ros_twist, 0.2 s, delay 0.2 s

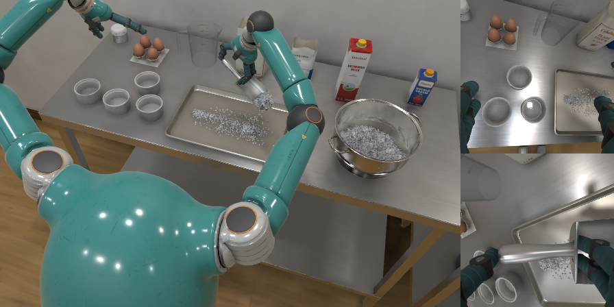R 654 -24 1070, 24 38 -90, -33 -84 -44, 83, tips 0 -51 145, 12 49 147, -12 49 147. L 545 292 1204, 53 -20 -82, 0 -97 24, 126, tips 0 75 145, 12 -74 147, -12 -74 147. Camera -303 -300 1866, 60 17 -78, 30 -95 2

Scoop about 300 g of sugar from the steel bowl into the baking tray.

right_twist: {linear: {x: -0.011, y: -0.019, z: 0.023}, angular: {x: 0.67, y: -0.27, z: -0.01}}
right_gripper: {position: 0.068}
right_thumb: {thumb_x: 0.000, thumb_y: 0.000, thumb_z: 0.000}
right_index: {index_x: 0.000, index_y: 0.000, index_z: 0.000}
right_middle: {middle_x: 0.000, middle_y: 0.000, middle_z: 0.000}
left_twist: {linear: {x: 0.000, y: -0.001, z: 0.000}, angular: {x: 0.00, y: 0.00, z: 0.00}}
left_gripper: {position: 0.126}
left_thumb: {thumb_x: 0.000, thumb_y: 0.000, thumb_z: 0.000}
left_index: {index_x: 0.000, index_y: 0.000, index_z: 0.000}
left_middle: {middle_x: 0.000, middle_y: 0.000, middle_z: 0.000}
